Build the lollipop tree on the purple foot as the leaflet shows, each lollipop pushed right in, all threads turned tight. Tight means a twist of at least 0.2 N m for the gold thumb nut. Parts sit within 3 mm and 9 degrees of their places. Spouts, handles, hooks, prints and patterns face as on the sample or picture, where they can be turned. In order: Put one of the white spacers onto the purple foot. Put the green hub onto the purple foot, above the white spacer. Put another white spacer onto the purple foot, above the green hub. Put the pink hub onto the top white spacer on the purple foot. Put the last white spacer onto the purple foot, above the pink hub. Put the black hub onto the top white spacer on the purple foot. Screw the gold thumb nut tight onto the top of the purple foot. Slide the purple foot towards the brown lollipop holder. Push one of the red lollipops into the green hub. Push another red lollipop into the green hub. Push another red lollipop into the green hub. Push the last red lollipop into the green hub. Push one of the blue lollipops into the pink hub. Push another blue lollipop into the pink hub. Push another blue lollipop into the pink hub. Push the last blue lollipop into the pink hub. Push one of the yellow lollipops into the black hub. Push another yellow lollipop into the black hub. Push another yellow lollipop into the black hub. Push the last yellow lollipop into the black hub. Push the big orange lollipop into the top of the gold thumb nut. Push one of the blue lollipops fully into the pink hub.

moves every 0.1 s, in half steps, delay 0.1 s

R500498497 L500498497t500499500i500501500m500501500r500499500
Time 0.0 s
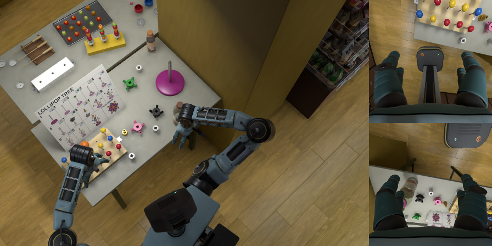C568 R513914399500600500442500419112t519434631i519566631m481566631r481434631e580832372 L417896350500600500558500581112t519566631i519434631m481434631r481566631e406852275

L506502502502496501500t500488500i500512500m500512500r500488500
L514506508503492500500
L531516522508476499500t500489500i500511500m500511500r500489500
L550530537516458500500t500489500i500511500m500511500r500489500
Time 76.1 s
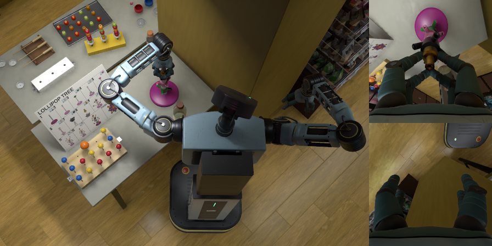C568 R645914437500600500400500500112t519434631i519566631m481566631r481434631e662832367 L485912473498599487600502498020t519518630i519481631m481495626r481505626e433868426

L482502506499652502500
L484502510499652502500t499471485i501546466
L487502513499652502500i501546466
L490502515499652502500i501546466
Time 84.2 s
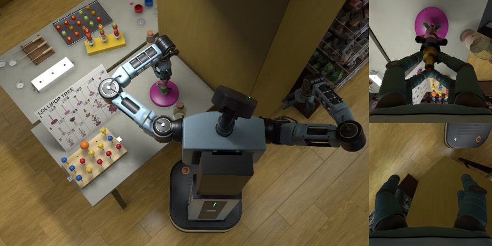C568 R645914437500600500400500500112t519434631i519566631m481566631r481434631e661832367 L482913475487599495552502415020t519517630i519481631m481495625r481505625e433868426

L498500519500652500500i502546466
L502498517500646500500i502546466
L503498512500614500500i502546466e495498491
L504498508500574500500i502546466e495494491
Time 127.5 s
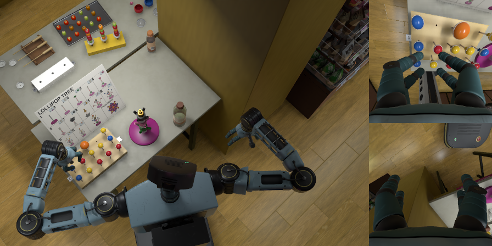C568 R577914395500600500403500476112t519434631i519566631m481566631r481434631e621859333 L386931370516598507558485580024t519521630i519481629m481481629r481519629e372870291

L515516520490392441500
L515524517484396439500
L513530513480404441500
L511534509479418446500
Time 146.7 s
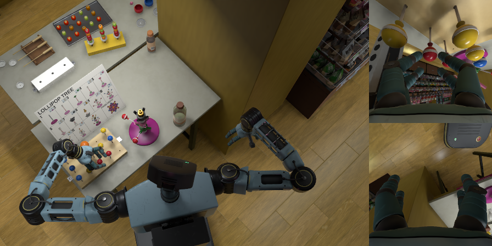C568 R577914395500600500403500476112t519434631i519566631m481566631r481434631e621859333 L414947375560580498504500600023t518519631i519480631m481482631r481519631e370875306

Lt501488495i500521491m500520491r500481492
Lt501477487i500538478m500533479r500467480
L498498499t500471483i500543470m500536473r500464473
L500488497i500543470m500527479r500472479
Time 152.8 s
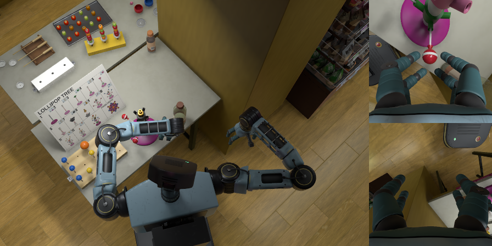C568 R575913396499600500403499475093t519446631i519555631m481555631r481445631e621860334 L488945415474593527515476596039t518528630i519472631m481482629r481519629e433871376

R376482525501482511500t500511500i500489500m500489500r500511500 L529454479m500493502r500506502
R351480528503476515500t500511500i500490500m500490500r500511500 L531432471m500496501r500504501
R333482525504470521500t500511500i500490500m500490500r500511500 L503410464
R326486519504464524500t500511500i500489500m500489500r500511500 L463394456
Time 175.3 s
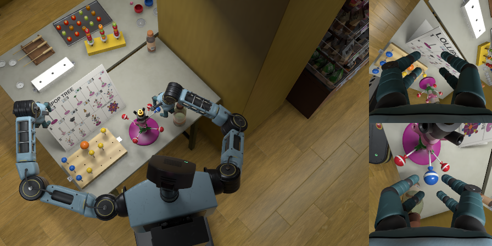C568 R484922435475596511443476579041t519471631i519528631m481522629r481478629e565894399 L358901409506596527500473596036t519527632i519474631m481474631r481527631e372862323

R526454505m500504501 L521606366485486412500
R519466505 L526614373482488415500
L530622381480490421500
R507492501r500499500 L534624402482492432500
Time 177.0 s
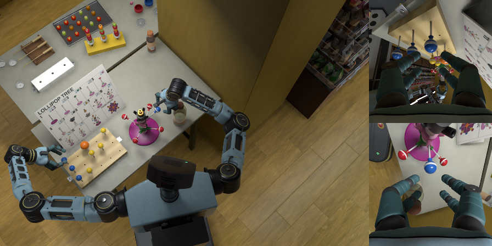C568 R488916436475596511443476579040t518472631i519528631m481527631r481473631e567891400 L369942377570569516478500597037t519527632i519474631m481473631r481527631e370875308

L517534501t500495499i500505499m500505499r500495499
Lt500485495i500521493m500521493r500479493
Lt500494500i500505500m500505500r500495500
Lt500502501i500498501m500502501r500498501
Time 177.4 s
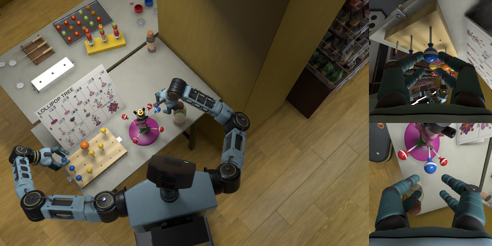C568 R488916436475596511443476579040t518472631i519528631m481527631r481473631e567891400 L371947377570569516479500598022t519519630i519481630m481485629r481515629e370877309

Lm500499503r500501503
Lt500489496i500518494m500514495r500486495
Lt500476489i500535482m500531482r500469482
L503496500t500467482i500545469m500540469r500460469
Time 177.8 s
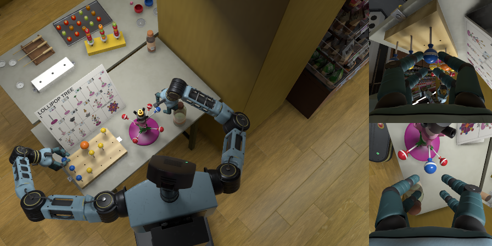C568 R488916436475596511443476579040t518472631i519528631m481527631r481473631e567891400 L372947377570569516479500598022t519519631i519481631m481491629r481509629e370877309

L503484500t500469483m500531476r500469476
L503466500500498500500i500545468m500530476r500469476
L505434504497498500500
L513406510494494501500
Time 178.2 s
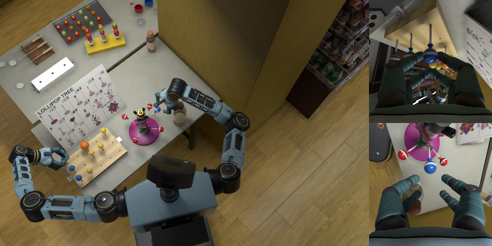C568 R488916436475596511443476579040t518472631i519528631m481527631r481473631e567891400 L372943377570570516478500598020t519518630i519481631m481495626r481505626e370876308

L539386535486488502500
L565382563476480502500
Re497500500 L593392593466470501500e499478540
L611408612459462504500e501478567
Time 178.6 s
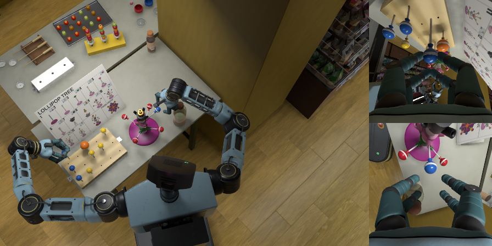C568 R488916436475596511443476579040t518472631i519528631m481527631r481473631e567891400 L377928383568571515471508596020t519518630i519481631m481495626r481505626e370873306

L623424622454454504500e504478589
L628438625449450506500e516476606
L631448628448444505500e524476625
L634456630447442507500e538472636
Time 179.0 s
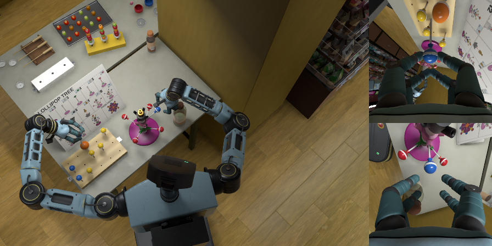C568 R488916436475596511443476579040t518472631i519528631m481527631r481473631e567891400 L398916405562577511447532579020t519518630i519481631m481495626r481505626e371869322

L636462631448440508500e555466644
L639468631450440509500
L640476630454440510500
L640482630457442510500
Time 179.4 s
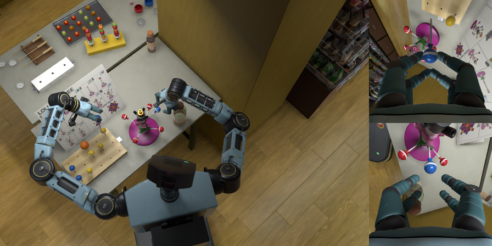C568 R488916436475596511443476579040t518472631i519528631m481527631r481472631e567891400 L416911423557582507427545552020t519518630i519481631m481495626r481505626e377865339

L639490624464448507500
L635500616471456508500
L617512594478466506500
L595520567486476505500
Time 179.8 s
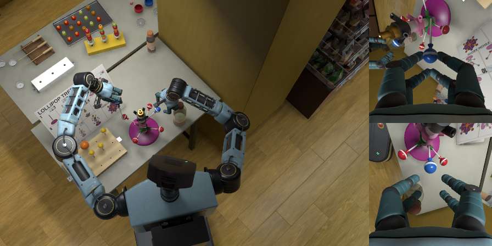C568 R488916436475596511444476579040t518472631i519528631m481527631r481472631e567891400 L436910442551586504415549521020t519518630i519481631m481495626r481505626e396861361

L564524532
L536526506497492500500
L516520492500496500500
hold
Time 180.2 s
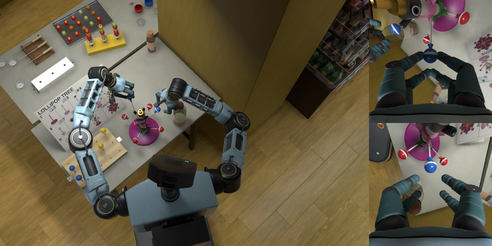C568 R488916436475596511444476579040t518472631i519528631m481527631r481472631e567891400 L447914448549587504413548511020t519518630i519481631m481495626r481505626e408863369

hold
hold
hold
hold
hold
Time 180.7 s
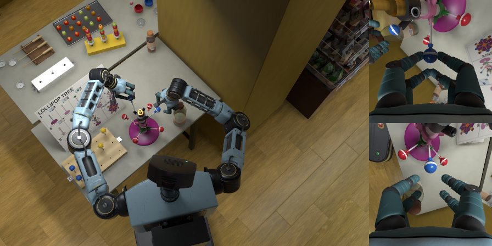C568 R488916436475596511444476579040t518472631i519528631m481527631r481473631e567891400 L447914447549587505413548511020t519518630i519481631m481495626r481505626e408863369

hold
hold
L498498496
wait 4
L503506502501498498500
L508514509
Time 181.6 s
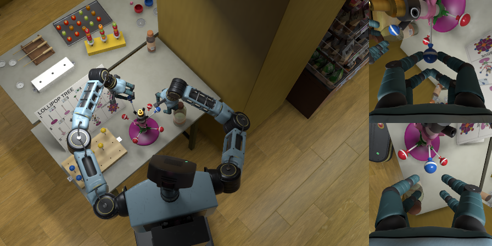C568 R488916436475596511444476579040t518472631i519528631m481527631r481472631e567891400 L447914447549587505413549511020t519518630i519481631m481495626r481505626e407863369

L510520516500496497500
L512520517
L511518509500498497500
L510516497t500471485i500545467
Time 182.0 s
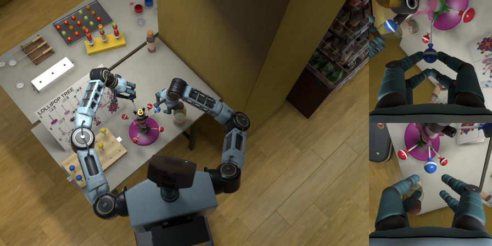C568 R488916436475596511444476579040t518472631i519528631m481527631r481472631e567891400 L448917450550586505414550510020t519518630i519481631m481495626r481505626e410865370

R500498497 L508516486
L508516481
L510520477
L511522476
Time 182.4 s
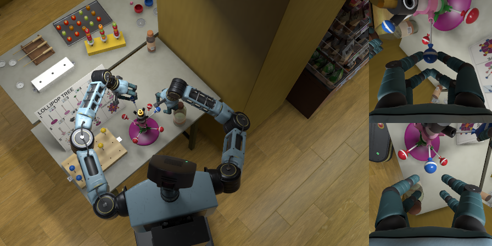C568 R488916436475596511444476579040t518472631i519528631m481527631r481473631e567891400 L450920449551586506414550510020t519518630i519481631m481495626r481505626e410867370

L513526474
L514526473
L510520477
hold
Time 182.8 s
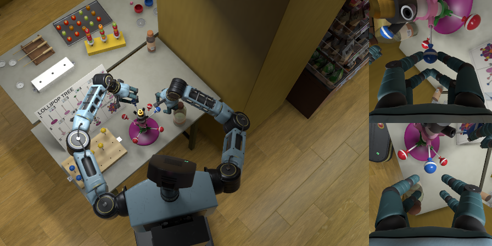C568 R488916436475596511444476579040t518472631i519528631m481527631r481472631e567891400 L451923446551586506414550510020t519518630i519481630m481495626r481505626e406867368

hold
Lt500469483i500544469
hold
hold
L505506494t501483493i500526488m500517490r500483490
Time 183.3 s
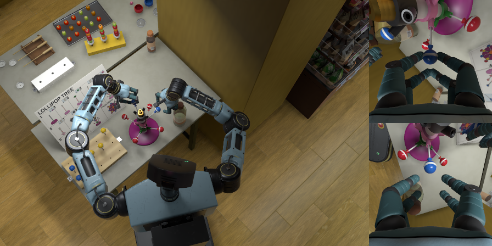C568 R488916436475596511443476579040t518472631i519528631m481527631r481472631e567891400 L451923446551586506414551510020t518518630i519481631m481495626r481505626e405867368

L503500500t501500500i500501500m500501500r500501500
Lt500506501i500494501m500498500r500502500
Lt499512503i500486503m500496500r500504500
Lt500513502i500486502m500486502r500513502
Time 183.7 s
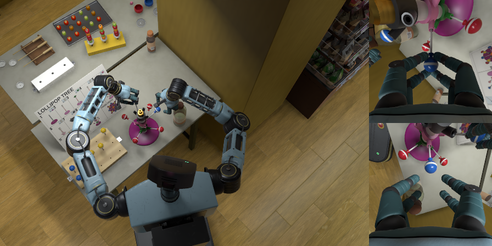C568 R488916435474596511444476579040t518472631i519528631m481527631r481472631e567891400 L451923445551586505414550510012t519515629i519486629m481494627r481507627e406867368

L498496499t500508501i500491501m500484503r500516503
L494488501m500485503r500515503
L489476504i500498500
L480460510m500495501r500505501
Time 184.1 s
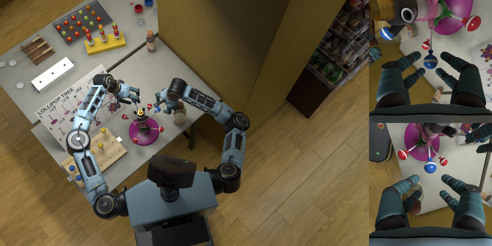C568 R488916436475596511444476579040t518472631i519528631m481527631r481472631e567891400 L451923446551586505414550510036t518526631i519474631m481479630r481521630e406867368

L473450509502502501500m500497501r500503501
L459452491504506501500
L447464464507514501500
L431482426511526499500m500499500
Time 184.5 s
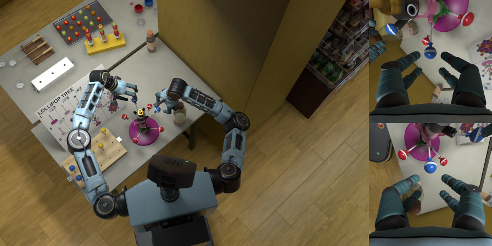C568 R488916436475596511444476579040t518472631i519528631m481527631r481472631e567891400 L447916447551586506414550511037t518527631i519473631m481474631r481526631e407865368

L417498395517540498500
L409510373522554497500e388500400
L404518359527564498500
L406522353531574496500
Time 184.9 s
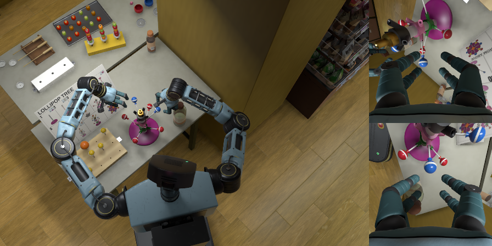C568 R488916436474596511444476579040t518472631i519528631m481527631r481472631e567891400 L433915432552585503419548534037t518527631i519473631m481474631r481526631e387863353

L407528349534582496500
L410532349538586494500
L410534349539588492500
L410536349540590491500
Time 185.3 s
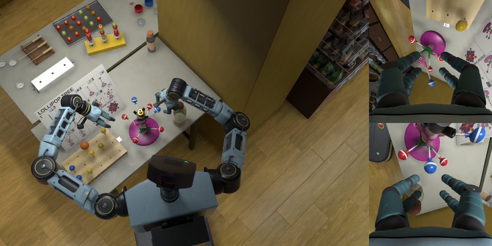C568 R488916436475596511444476579040t518472631i519528631m481527631r481472631e567891400 L421919412554584498438541567037t518527631i519473631m481473631r481526631e377866338

L411538347540590488500
L413540348540586488500
L416542348538582487500
L419546350535576487500
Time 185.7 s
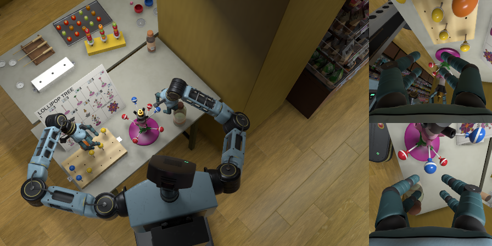C568 R488916436475596511443476579040t518472631i519528631m481527631r481472631e567891400 L407924389556582491479525595037t518527631i519473631m481473631r481526631e371870318

L422550353531568486500
L431552365526556490500
L443552382520544490500
L462546412513530493500
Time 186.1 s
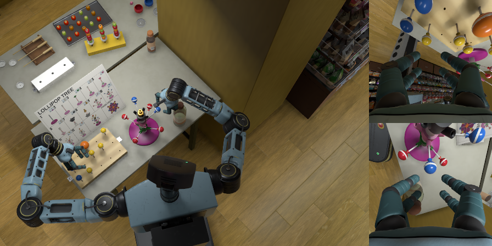C568 R488916436475596511443476579040t518472631i519528631m481527631r481472631e567891400 L393933365557580485519505598037t518527631i519473631m481473631r481526631e371871297

L480538441508518496500
L492524468
hold
hold
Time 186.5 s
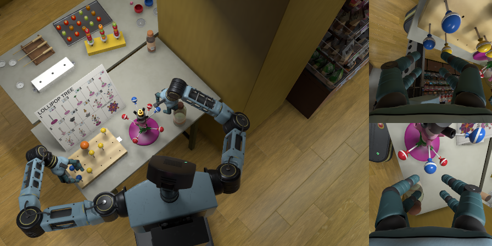C568 R488916436475596511443476579040t518472631i519528631m481527631r481472631e567891400 L389938356558580483529500596037t518527631i519473631m481473631r481526631e371871293

hold
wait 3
L504500501
hold
L504500501500502500500
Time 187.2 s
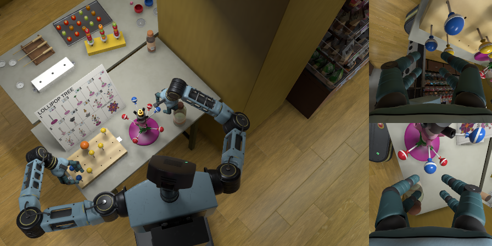C568 R488916436475596511443476579040t518472631i519528631m481527631r481472631e567891400 L389939355558580483529500596037t518527631i519473631m481473631r481526631e371871293

L503498500
hold
hold
L507514498
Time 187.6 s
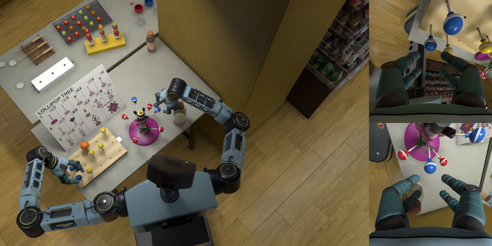C568 R488916436475596511443476579040t518472631i519528631m481527631r481472631e567891400 L389939355558580482530500595037t518527631i519473631m481473631r481526631e371871294

L511530496
L516544495
L518546494t500495500i500506500m500505500r500494500
L514534495t500489500i500512500m500511500r500488500
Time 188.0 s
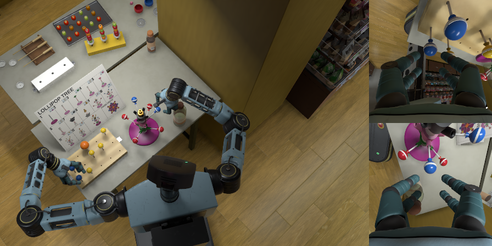C568 R488916436475596511443476579040t518472631i519528631m481527631r481472631e567891400 L390944355558580482530500595037t518527631i519473631m481474631r481526631e371872294

Lt500489500m500511500
Lt500497499i500507498m500506498r500493498
Lt500488495i500521491m500519492r500480491
Lt500477488i500537478m500533480r500467479
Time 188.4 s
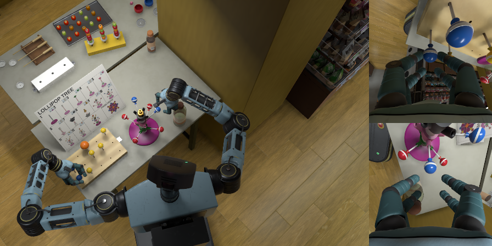C568 R488916436475596511444476579040t518472631i519528631m481527631r481472631e567891400 L392947355557580482530500595022t518519631i519481631m481484630r481515630e371872295

L501500498t500470483i500543470m500537473r500464472
L501488498m500528478r500473478
L501470498t501470484i500544469m500530478r500471478
L502436504501500498500
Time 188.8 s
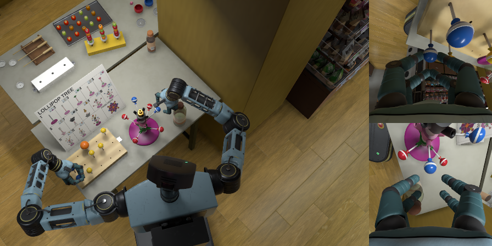C568 R488916436475596511443476579040t518472631i519528631m481527631r481472631e567891400 L391946355557580482530500595019t518517629i519482630m481494626r481504625e371872295

L502404514502500494500
L501384544505500487500
L503378581510502475500
L512388618516502464500
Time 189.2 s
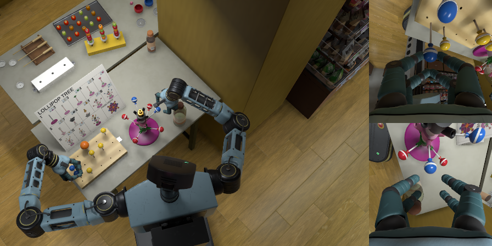C568 R488916435475596511443476579040t518472631i519528631m481527631r481472631e567891400 L391933358560578483530497595018t519517629i519482630m481495626r481504626e371871293

L526402642517502455500e489500621
L550422653522502449500e497500630
L573436653525502446500
L598450645528500448500
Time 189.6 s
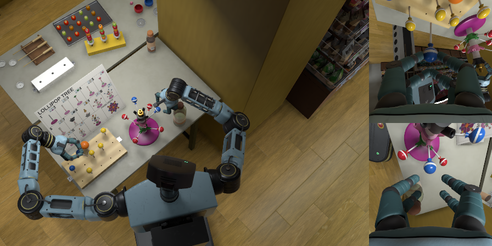C568 R488916436475596511443476579040t518472631i519528631m481527631r481472631e567891400 L396918380577563489529482594018t519517629i519482630m481495626r481504626e370871309

L619462634528496448500
L639478614527494453500
L650490597524494456500
L644502572520494465500e521530557
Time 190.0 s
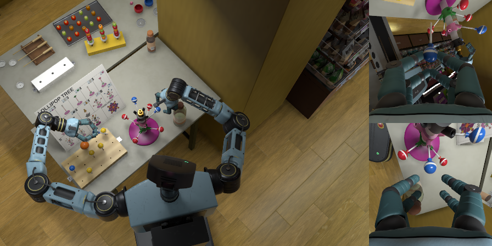C568 R488916436475596511444476579040t518472631i519528631m481527631r481472631e567891400 L414912400591542496521462590018t519517629i519482630m481495626r481504626e372873326

L629510553515494474500e518526545
L597520532511496483500e515520532
L566522519
L538518510
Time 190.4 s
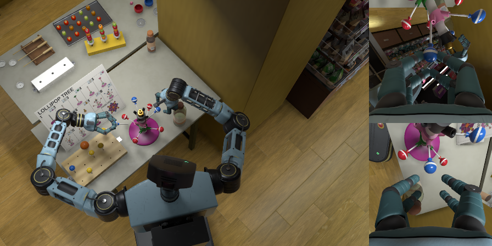C568 R488916436475596511444476579040t518472631i519528631m481527631r481472631e567891400 L433914409596529501514453587018t519517629i519482630m481495626r481504626e375878333

L519510505501498498500
hold
Lt499471485i501544468
hold
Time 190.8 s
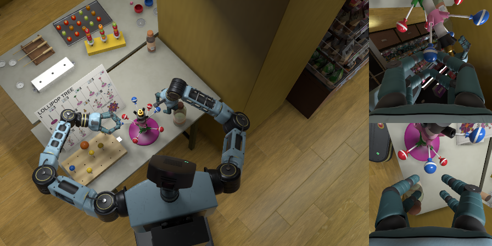C568 R488916436475596511443476579040t518472631i519528631m481527631r481472631e567891400 L436915410596528501513452587018t519517629i519482630m481495626r481504626e376879335

hold
L508496496501500498500
L513496493502500497500
L516498495
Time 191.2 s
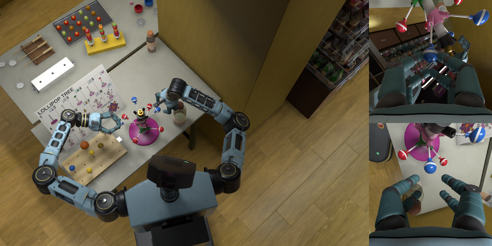C568 R488916436475596511444476579040t518472631i519528631m481527631r481472631e567891400 L436915410596528502512452587018t518517629i519482630m481495626r481504626e376879335

L517504498
L516510502
L518516506
L521520509
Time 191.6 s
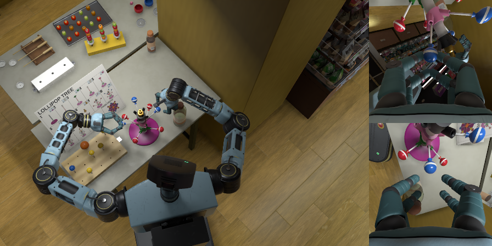C568 R488916436475596511444476579040t518472631i519528631m481527631r481472631e567891400 L438916409596526502512451586018t518517629i519482630m481495626r481504626e376880335

L523522510
L527524511
L527524511
L522518507
